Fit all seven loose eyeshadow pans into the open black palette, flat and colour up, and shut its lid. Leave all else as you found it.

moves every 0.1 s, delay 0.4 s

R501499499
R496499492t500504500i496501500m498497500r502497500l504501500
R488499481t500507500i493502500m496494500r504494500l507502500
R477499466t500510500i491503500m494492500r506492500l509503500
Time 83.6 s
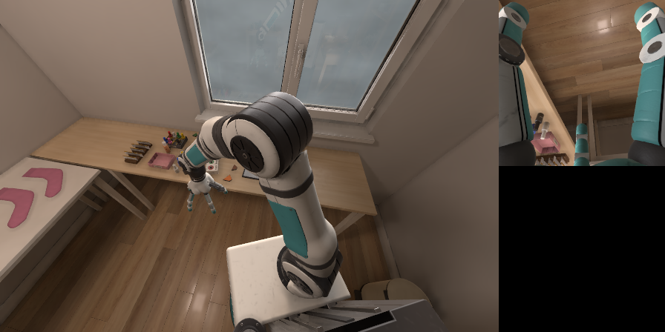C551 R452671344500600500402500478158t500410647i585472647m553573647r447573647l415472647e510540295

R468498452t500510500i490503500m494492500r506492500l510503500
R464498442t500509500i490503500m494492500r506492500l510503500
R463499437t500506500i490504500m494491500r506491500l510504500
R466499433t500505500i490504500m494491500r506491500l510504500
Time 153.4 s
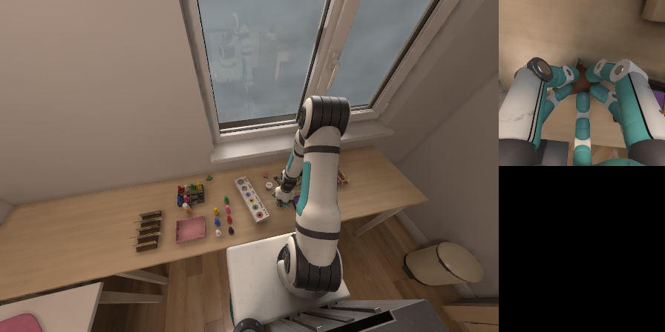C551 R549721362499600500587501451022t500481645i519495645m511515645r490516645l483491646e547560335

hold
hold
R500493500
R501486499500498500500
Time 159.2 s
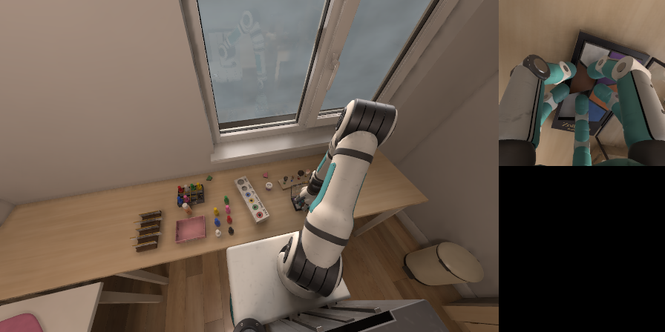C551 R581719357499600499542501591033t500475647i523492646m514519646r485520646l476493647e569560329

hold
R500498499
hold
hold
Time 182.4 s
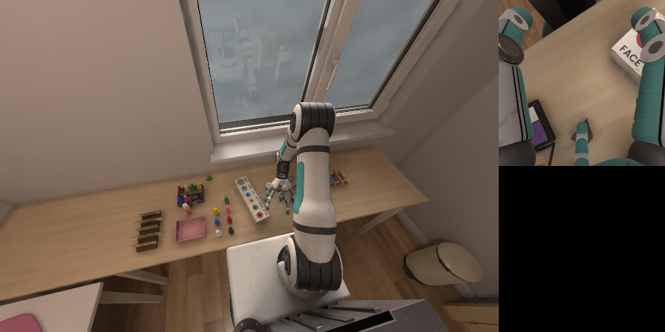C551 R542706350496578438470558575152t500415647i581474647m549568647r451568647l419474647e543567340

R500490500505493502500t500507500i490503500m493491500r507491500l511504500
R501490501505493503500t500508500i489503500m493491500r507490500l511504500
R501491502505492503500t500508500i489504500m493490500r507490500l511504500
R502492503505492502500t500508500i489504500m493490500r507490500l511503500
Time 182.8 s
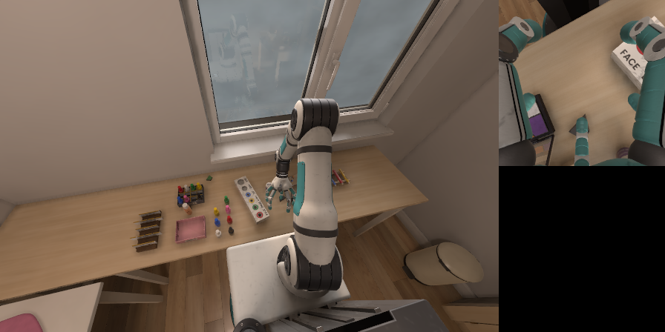C551 R542702350499581442463554576128t500426646i568478646m542557646r458558646l431478646e542562337

R502492504505493502500t500508500i489504500m493490500r507490500l511504500
R502493505505493502500t500509500i489504500m493490500r507490500l511504500
R503495506505493502500t500509500i489504500m493491500r507490500l511504500
R503496506505493502500t500510500i488504500m493491500r507490500l511503500
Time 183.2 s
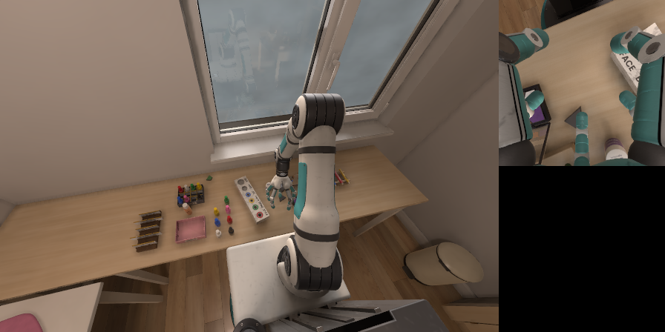C551 R543698351502586448453546575104t500435647i556482647m534547646r466547646l444482646e541557332

R503497507505493502500t500510500i488503500m493491500r507491500l512503500
R503498508506493502500t500511500i488503500m493491500r507491500l511503500
R503500508506492503500t500511500i493502500m498496500r503496500l510503500
R503500507505492503500t500511500i495502500m497496500r503496500l505502500
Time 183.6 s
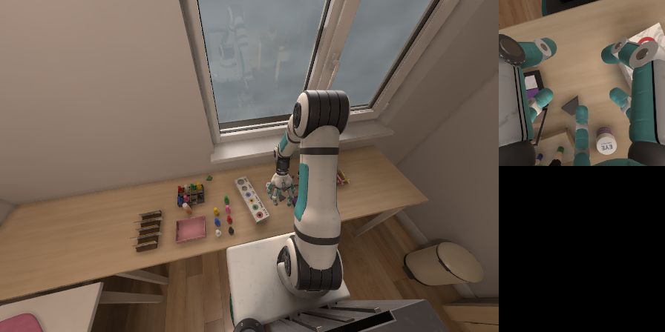C551 R543696354505589455443539572079t500445647i543486647m526535646r474535647l457486647e541553328

R503501507505493502500t500511500i496501500m498497500r502497500l504501500
R503502507505493502500t500503500i498501500m499499500r501498500
R503503506505493502500t500503499i492503498m496494498r505494498l508503498
R503503506505493502500t500501500i499500500m499499500r500499500l501500500
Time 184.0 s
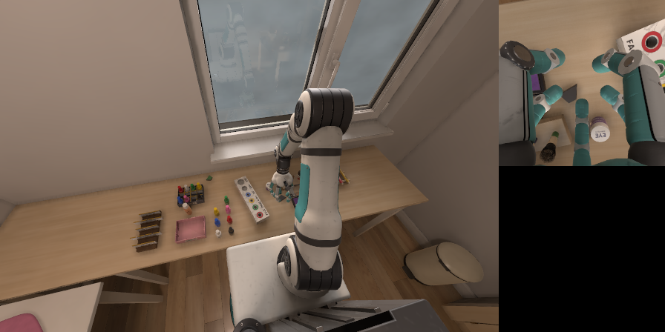C551 R544696358506593463434532569054t500459647i530490647m518526646r482526647l469490647e541551326

R503504505506493502500t500505500l499500500
R503505505506493502500
R503505504505492502500t500501500i499500500m499499500r501499500l501500500
R503506503505492502500t500501500i501500500m501500500r500501500l499500500
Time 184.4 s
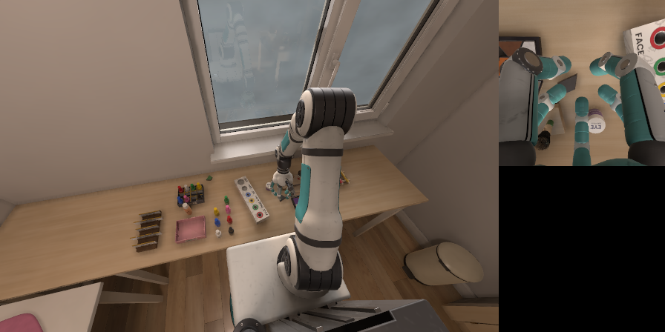C551 R545697361506595470426525563044t500467646i526491647m517523646r484523646l474491646e541551325

R503507503505493503500t500501500
R503507502505493503500l499500500
R502507502506493502500
R502508501506493502500
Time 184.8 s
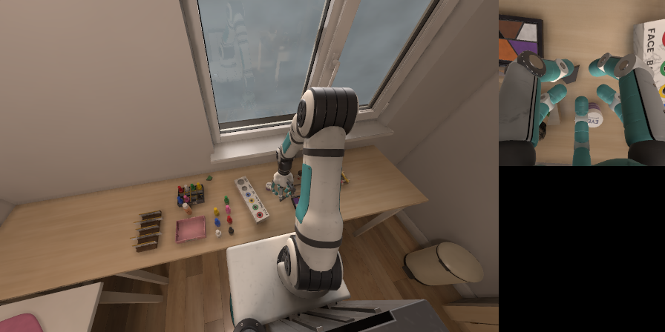C551 R546699364506597478419518556040t500471646i526491647m516522646r484522646l474491646e542551325

R502508501505493502500
R502508501505493502500
R502507501505492502500
R502508501505492503500
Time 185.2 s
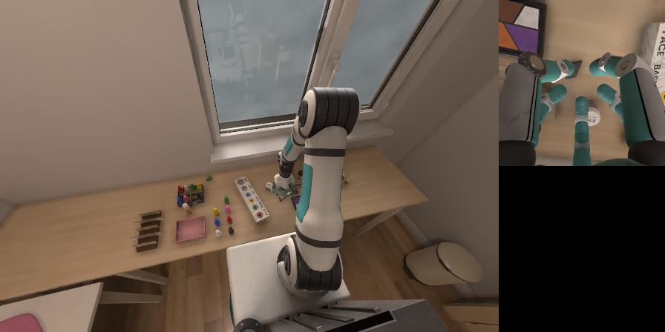C551 R547702365505599486413511548040t500472646i527491647m517522646r484523646l473491646e543551325

R502508501505493503500
R502508501504495502500
R502508501503497501500
R502508502
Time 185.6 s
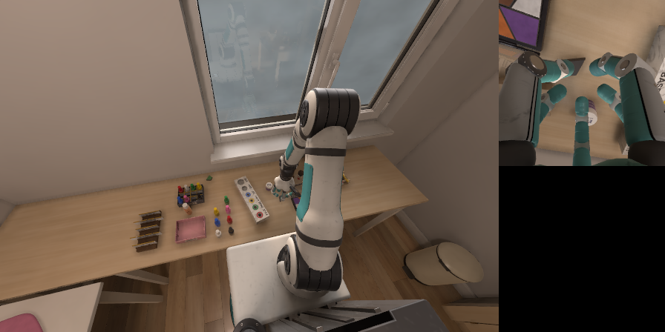C551 R548706366503600494408505539040t500472646i527491647m517522646r484523646l473491646e544552326

R502507502
R502508501
R502507501
R501506501
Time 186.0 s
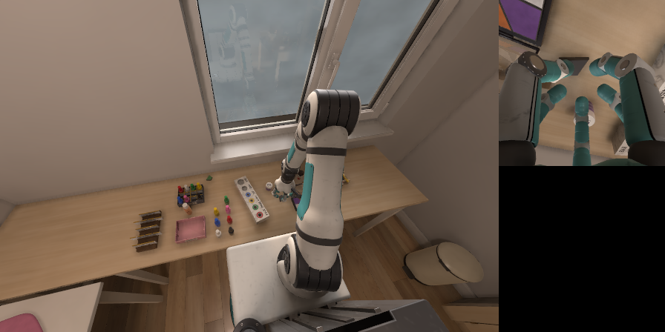C551 R548710367500600500405500532040t500472646i527491647m517522646r484523646l473491646e546553328

R501504501
R501502500
hold
hold
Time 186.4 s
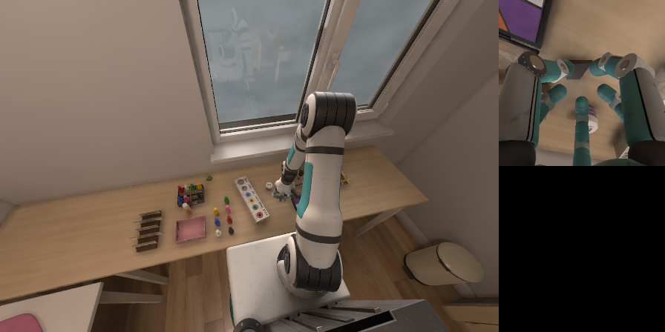C551 R549713368500600500405500532040t500472646i527491647m517522646r484523646l473491646e546556331

R501504499
R501508500
R502512501
R502513501
